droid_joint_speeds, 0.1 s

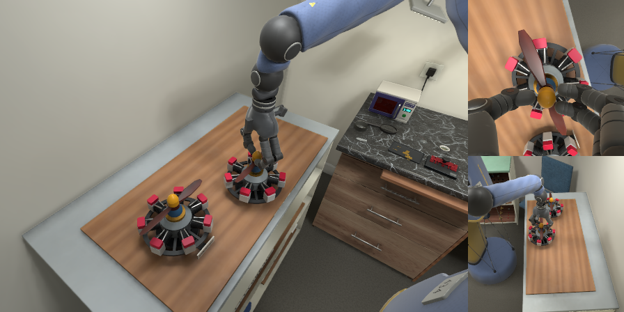R joints 127 38 -125 124 -66 18 4, 629 -191 144, -1 0 -100, -98 20 1, 31, tips 0 -28 159, 15 26 160, -15 25 160. Torso joints 638. Base. Camera 249 267 672, 54 -51 -66, -66 -75 4

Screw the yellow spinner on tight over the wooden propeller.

[0.10, -0.02, -0.11, 0.03, 0.12, 0.00, -1.75, 0.80, 0.000, 0.000, 0.000, 0.000, 0.000, 0.000, 0.000, 0.000, 0.000, -0.005, 0.000, 0.000, 0.00]
